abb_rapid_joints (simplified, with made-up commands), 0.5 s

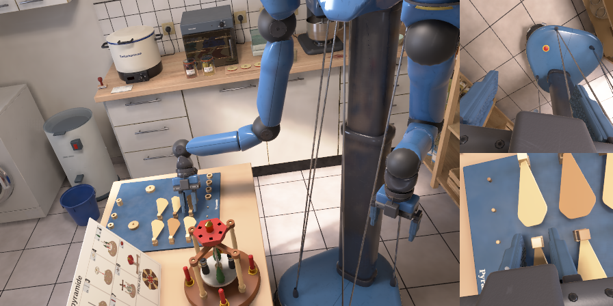R joints 51 4 82 33 -88 -94, 407 -429 48, 41 36 -84, 66 -76 0, 32. L joints 8 -34 143 0 -108 -8, 220 235 175, 0 0 -100, 0 -100 0, 94. Torso joints 829. Base. Camera 1005 470 1008, -56 -60 -57, -65 75 -14
T_ROB_R: MoveAbsJ [51.4,3.9,82.2,33.0,-88.0,-94.0], v10, fine, tool0;
T_ROB_R: g_MoveTo 31.5;
T_ROB_L: MoveAbsJ [8.2,-34.0,142.6,0.1,-108.4,-7.9], v10, fine, tool0;
T_ROB_L: g_MoveTo 94.0;
Set_torso [829.5];
Set_base [0.0,0.0,0.0];

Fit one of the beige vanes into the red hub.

T_ROB_R: MoveAbsJ [50.7,4.1,81.1,33.0,-86.8,-93.9], v20, fine, tool0;
T_ROB_R: g_MoveTo 0.0;
